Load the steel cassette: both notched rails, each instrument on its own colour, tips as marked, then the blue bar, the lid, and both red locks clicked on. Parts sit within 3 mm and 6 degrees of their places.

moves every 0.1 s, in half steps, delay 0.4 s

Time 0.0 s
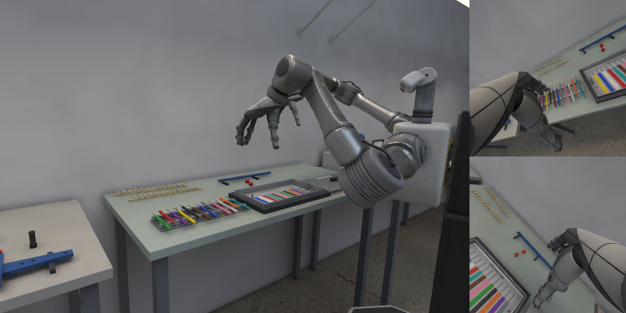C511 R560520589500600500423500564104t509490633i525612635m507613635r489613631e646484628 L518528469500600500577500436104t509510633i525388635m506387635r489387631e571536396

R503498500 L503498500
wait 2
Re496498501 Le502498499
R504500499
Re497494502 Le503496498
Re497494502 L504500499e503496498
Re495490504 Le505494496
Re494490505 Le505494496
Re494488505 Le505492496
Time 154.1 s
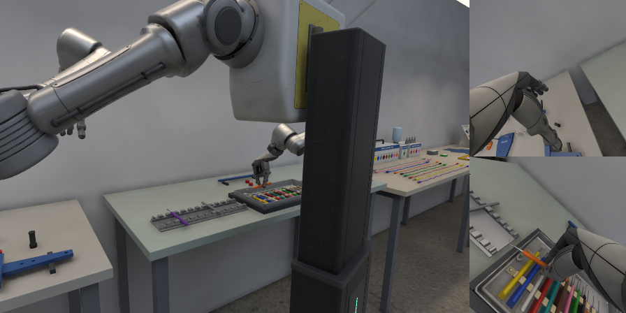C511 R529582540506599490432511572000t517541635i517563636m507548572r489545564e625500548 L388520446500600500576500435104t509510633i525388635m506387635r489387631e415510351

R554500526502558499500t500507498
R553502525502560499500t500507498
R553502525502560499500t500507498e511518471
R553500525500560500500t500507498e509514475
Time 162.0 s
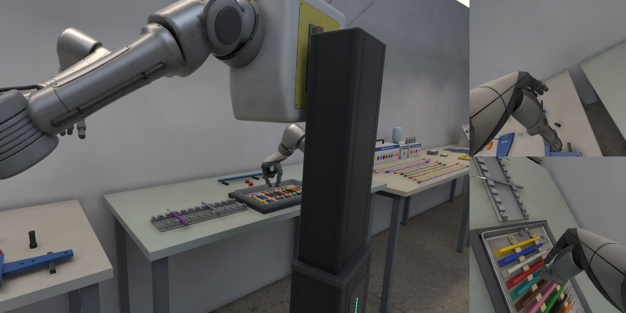C511 R540582542516598511409511539005t516535634i517566636m507547580r490543571e629488550 L388519446500600500576500435104t509510633i525388635m506387635r489387631e415510351

R473500478501442502500
R474500477503442500500
R475500479503444500500
R475506479501446502500
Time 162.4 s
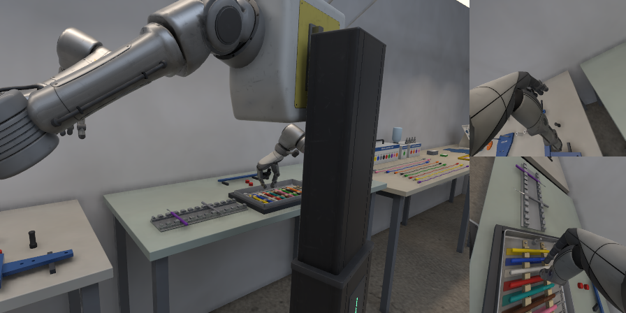C511 R534582537510597521401511499005t516535634i517566636m507547580r490543571e625486554 L388520446500600500576500435104t509510633i525388635m506387635r489387631e415510351

R478516482501452502500
R486526488501468502500
R495530494500486500500
R501520494
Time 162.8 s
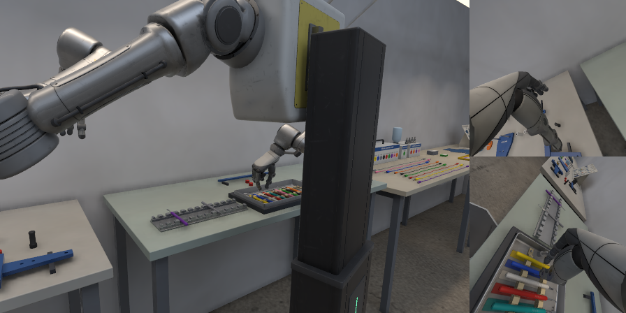C511 R528582533500597526409511460005t516535634i517566636m507547580r490543571e618484561 L388520446500600500576500435104t509510633i525388635m506387635r489387631e415510351

R500508497500498500500
hold
hold
R502500499
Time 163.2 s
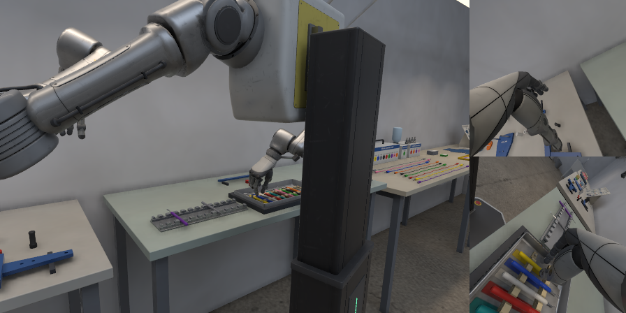C511 R525588531495596526418511443005t516535634i517566636m507547580r490543571e612486564 L388520446500600500576500435104t509510633i525388635m506387635r489387631e415510351

hold
R502500499
R500506500
R499514498
R499520498
R500522497
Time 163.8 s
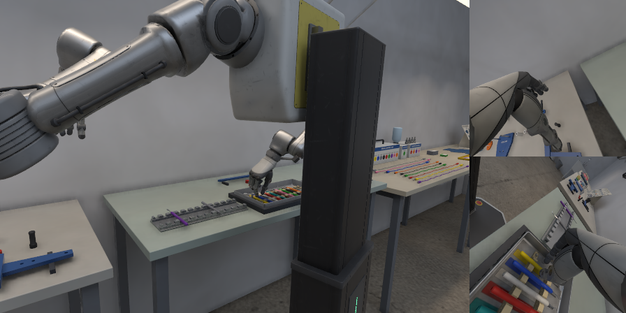C511 R525588531495596526419511442005t516535634i517566636m507547580r490543571e611487564 L388520446500600500576500435104t509510633i525388635m506387635r489387631e415510351

R502520499
R502518499
R502510499
hold
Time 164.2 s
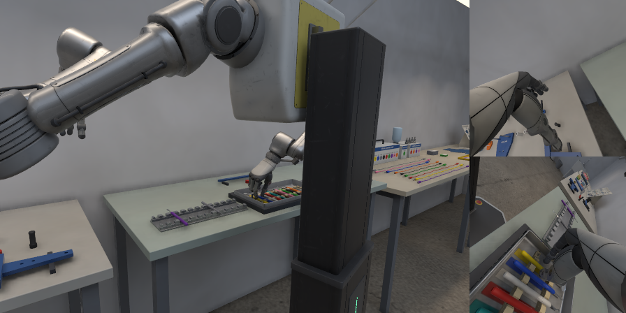C511 R525591531495596526419511442005t516535634i517566636m507547580r490543571e611489564 L388520446500600500576500435104t509510633i525388635m506387635r489387631e415510351

hold
Ri500498500
Ri501495500
Ri501494500
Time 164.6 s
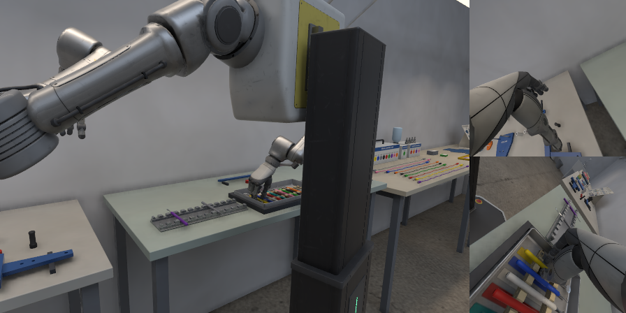C511 R525594531494596526419511442004t516537634i517566636m507547580r490543571e611492563 L388519446500600500576500435104t509510633i525388635m506387635r489387631e415510351

Ri501494500
Ri501494500
Rt500501500i500498499
Rt501505499i501494498m500500498r500501499
Ri501494497m500500496r500500497
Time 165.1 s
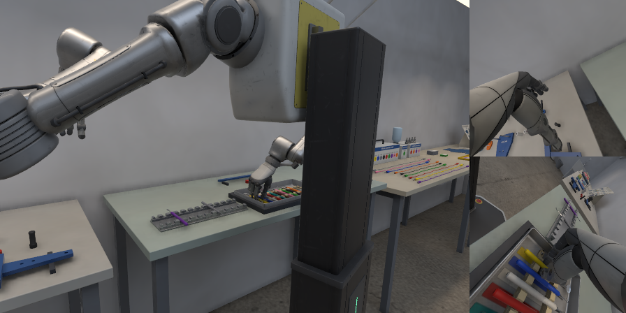C511 R525594531494596526419511442001t516537634i518561636m507547580r490543571e611492563 L388520446500600500576500435104t509510633i525388635m506387635r489387631e415510351

Ri501496498r500500497
R504502502t501506498i500497498m500500497r500500497
Ri500498498m500500497r500500497
R505502503
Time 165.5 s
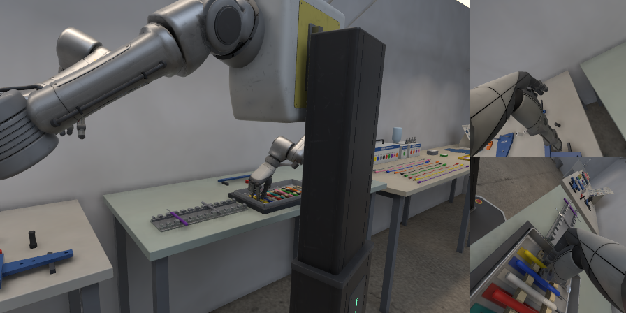C511 R524594531494596526419511442000t516536634i518557636m507547579r490544571e611492563 L388520446500600500576500435104t509510633i525388635m506387635r489387631e415510351

Ri501498498m500500497r500501497
R507500502
hold
Ri500494497m500501499r500501499
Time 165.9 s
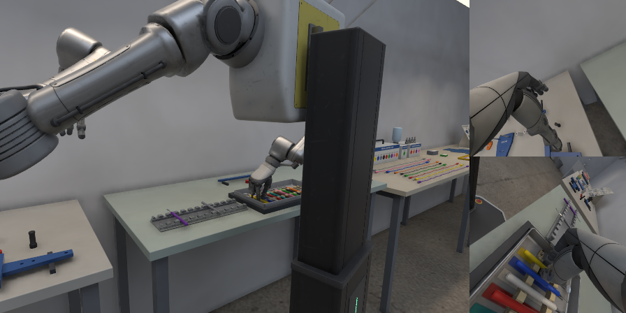C511 R525594531494596526419511442000t516536634i518557636m507547574r490543566e611492563 L388520446500600500576500435104t509510633i525388635m506387635r489387631e415510351

hold
hold
R503486500
R502470499e496474514
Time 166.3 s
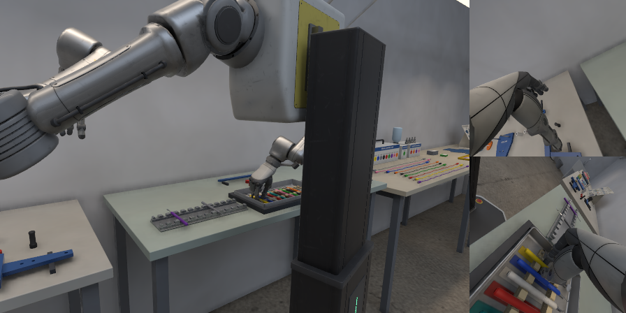C511 R525595531494596526419511442000t517538633i518561636m507547572r490545564e611492563 L388520446500600500576500435104t509510633i525388635m506387635r489387631e415510351

R496450495
R484438487502500499500
R459448471503500495500
R437470456505500491500
